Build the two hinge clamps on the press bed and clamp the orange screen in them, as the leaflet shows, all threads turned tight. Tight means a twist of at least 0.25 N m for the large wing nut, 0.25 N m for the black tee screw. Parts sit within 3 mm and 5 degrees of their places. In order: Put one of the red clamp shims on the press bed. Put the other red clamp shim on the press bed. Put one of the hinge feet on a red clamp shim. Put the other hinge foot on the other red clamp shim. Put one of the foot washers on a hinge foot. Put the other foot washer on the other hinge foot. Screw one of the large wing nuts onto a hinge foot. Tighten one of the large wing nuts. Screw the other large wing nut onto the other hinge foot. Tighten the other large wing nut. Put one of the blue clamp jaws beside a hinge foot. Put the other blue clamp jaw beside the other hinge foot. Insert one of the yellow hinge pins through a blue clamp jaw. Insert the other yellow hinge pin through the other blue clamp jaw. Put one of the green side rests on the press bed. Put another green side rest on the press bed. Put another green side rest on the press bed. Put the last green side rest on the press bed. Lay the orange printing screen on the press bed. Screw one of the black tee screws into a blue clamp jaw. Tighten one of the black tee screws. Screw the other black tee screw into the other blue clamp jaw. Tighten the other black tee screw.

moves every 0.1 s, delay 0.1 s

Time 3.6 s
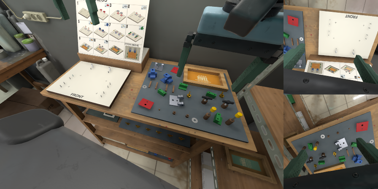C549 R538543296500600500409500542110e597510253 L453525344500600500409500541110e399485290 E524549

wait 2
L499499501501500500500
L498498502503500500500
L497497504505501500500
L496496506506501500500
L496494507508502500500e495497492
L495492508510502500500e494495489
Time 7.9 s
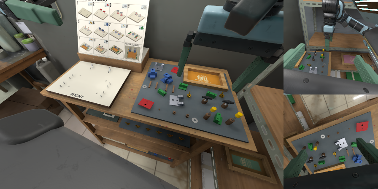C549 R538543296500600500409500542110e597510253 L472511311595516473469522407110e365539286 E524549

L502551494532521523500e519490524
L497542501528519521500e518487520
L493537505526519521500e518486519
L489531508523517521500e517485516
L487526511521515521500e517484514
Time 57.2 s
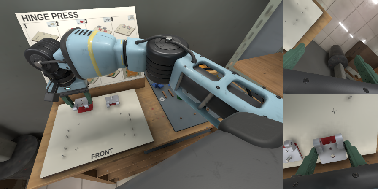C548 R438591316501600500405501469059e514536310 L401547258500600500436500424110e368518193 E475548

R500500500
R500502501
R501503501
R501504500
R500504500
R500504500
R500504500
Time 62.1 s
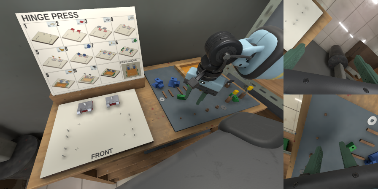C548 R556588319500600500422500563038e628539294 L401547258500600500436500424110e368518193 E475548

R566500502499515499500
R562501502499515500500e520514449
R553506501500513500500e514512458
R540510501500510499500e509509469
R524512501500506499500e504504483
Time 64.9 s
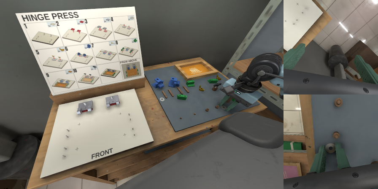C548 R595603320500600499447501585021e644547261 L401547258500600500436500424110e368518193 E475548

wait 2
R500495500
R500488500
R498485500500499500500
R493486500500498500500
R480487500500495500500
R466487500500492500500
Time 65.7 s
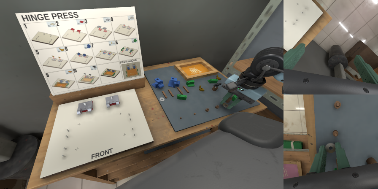C548 R594598320500600499446501584021e644547262 L401547258500600500436500424110e368518193 E475548

R451490501500489500500
R440494500500486500500
R435497500500485500500
R434497500500485500500
R435497500500484501500e459486557
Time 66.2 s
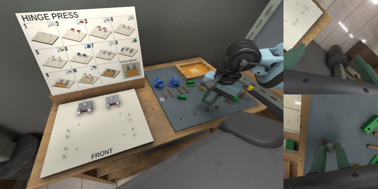C548 R568593320501600500429501570021e635542285 L401547258500600500436500424110e368518193 E475548

R435496501500484501500e453483553
R434496501500485501500e447485550
R435497500500485500500e442488543
R435496501500484500500e439489538
R434496501500484501500e436489531
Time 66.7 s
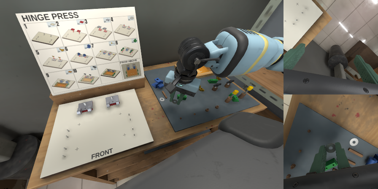C548 R533592320501600500412501547021e608535312 L401547258500600500436500424110e368518193 E475548

R434497500500485501500
R435496500500485501500
R435496500500485501500
R435496500500485501500
R435497500500484501500e436498502
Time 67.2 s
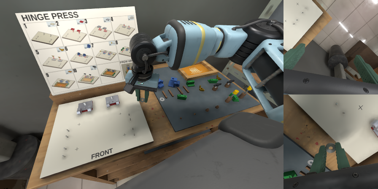C548 R497589321501600500402501520021e573531325 L401547258500600500436500424110e368518193 E475548

R434497501501484501500e435496496
R435496502501485501500
R435496502500485501500
R435498501500484500500
R438498501501485500500
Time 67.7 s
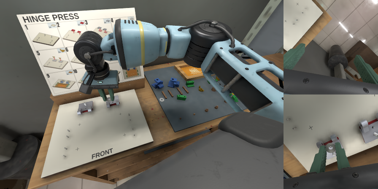C548 R462589321501600499400501492021e538532322 L401548258500600500436500424110e368519193 E475548

R447502501501488501500
R459507502501490501500
R476510503501494501500
R490510503
R498507503
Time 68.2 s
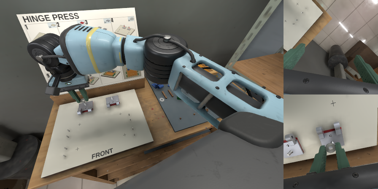C548 R437591321501600499404501471021e512535309 L401548258500600500436500424110e368519193 E475548

hold
hold
hold
R501501501500499500500
R501502501
R500504500
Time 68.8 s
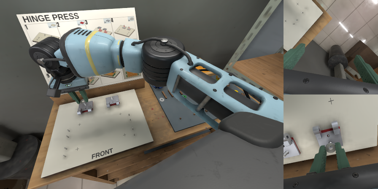C548 R436593322500600500404500471021e512536309 L401548258500600500436500424110e368519193 E475548

R500504500
R500504500
R500504500
R500505500
R500505500
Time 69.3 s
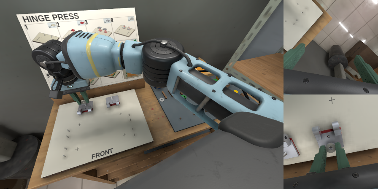C548 R436595322500600500405500470021e512538309 L401548258500600500436500424110e368519193 E475548

R500505500
R500505500
R500505500
R500505500
R500504500
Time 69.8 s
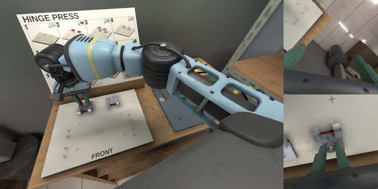C548 R436597322501600500405500470021e511539309 L401548258500600500436500424110e368519193 E475548

R500503500
R500502500
hold
hold
R500501500500500500510
R500501500500500500509
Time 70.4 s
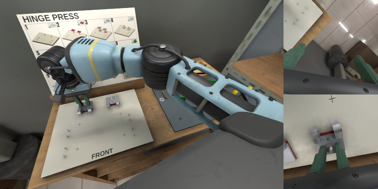C548 R436599322501600500405500470021e511540309 L401548258500600500436500424110e368519193 E475548

hold
hold
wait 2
R500493500
R500486500
R501484500500501500500
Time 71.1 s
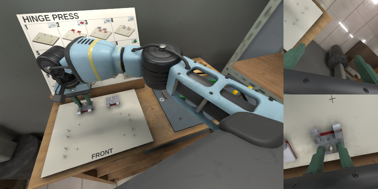C548 R436598322501600500405501470030e511539309 L401548258500600500436500424110e368519193 E475548

R505488500500502500500
R515488502500506500500
R528488505500512500500
R542492506500518500500
R553496507500522500503
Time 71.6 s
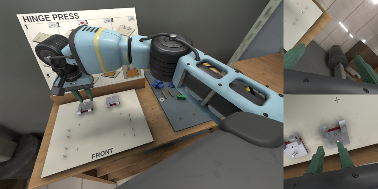C548 R443591322501600500402501479030e519535314 L401548258500600500436500424110e368519193 E475548

R558498508499524500500e559491523
R558499508499525500500e557494518
R559499508499525499500e558497513
R559499508499525499500e556495508
R558498508500525499500e557495504
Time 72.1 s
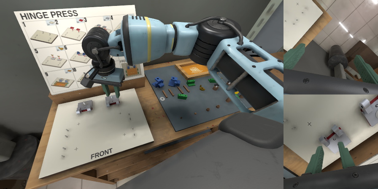C548 R473588326500600500403500523033e549530324 L401546258500600500436500424110e369518193 E475548

R559501507500525499503e557500500
R559500508499524500500e557502496
R557499508499524500500e556499491
R558500508500525499500
R555501507500523499500
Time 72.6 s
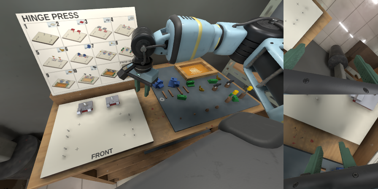C548 R504588330500600500423500564036e580530324 L401547258500600500435500424110e368518193 E475548

R546504506500519500500
R534510505499514500500
R519512503499508499500
R507511501500504499500
R501507500
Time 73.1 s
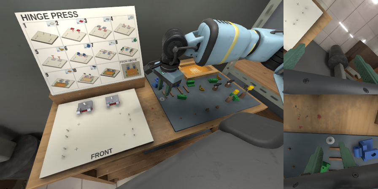C548 R525591332500600499446501584036e600533317 L401547258500600500436500424110e368518193 E475548

hold
hold
hold
R500504500
R500508500
R500514500
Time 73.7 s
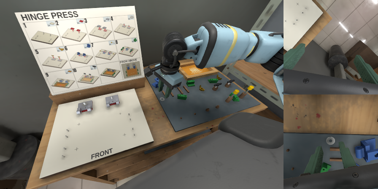C548 R525593332501600500447501585036e600534317 L401547258500600500436500424110e368518193 E475548

R500518500
R501519500
R500515500
R500510500e500499500
R500506500e500499500
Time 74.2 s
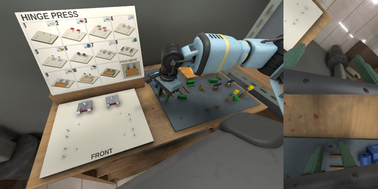C548 R526602332501600499447501585036e600537317 L401547258500600500436500424110e368518193 E475548

hold
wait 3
R500501500500500500464
hold
hold
hold
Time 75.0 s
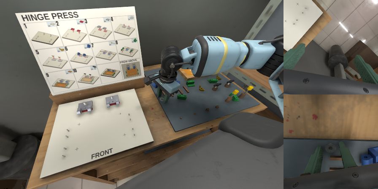C548 R525603332501600500447501585036e599538318 L401547258500600500436500424110e368518193 E475548

hold
hold
hold
hold
hold
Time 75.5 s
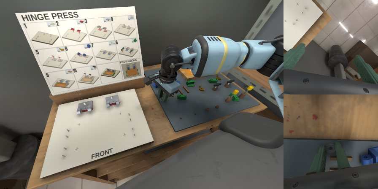C548 R525603332501600500447501585021e600538318 L401547258500600500436500424110e368518193 E475548

hold
R500494500
R499487500500499500500
R493485500500495500500
R484487499500490500500
R470486499500482500500
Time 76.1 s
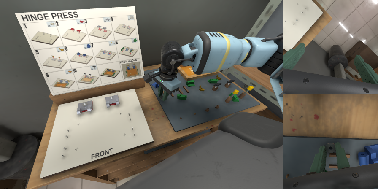C548 R524599332500600500445501583021e599536318 L401547258500600500436500424110e368518193 E475548

R458484498500474500500
R449486497500468500500e451489515
R444490497500466500500
R443491497500465500500
R443492497500465501500
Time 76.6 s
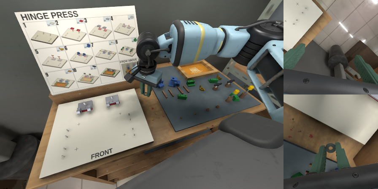C548 R502592331501600499412501547021e577531324 L401546258500600500436500424110e369518193 E475548

R444493497500465501500
R446495497501467501500
R453499498501470500500e452500495
R461504498501475500500e461501493
R474506499500484501500 Le499500499
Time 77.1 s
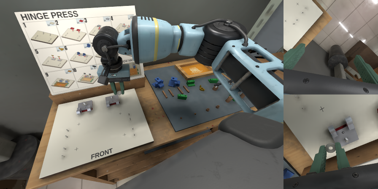C548 R473588330501600500401501487021e549531324 L401546258500600500436500424110e369518193 E475548

R485505500500491501500
R495507500500496500500
hold
hold
R500500500500500500500
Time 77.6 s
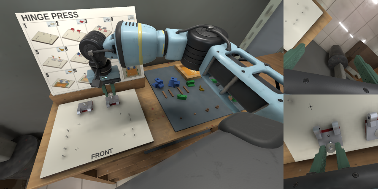C548 R465591330501600500404500471021e541534323 L401547258500600500436500424110e368519194 E475548

hold
R500502500
R501504500
R501505500
R500504500
R500504500
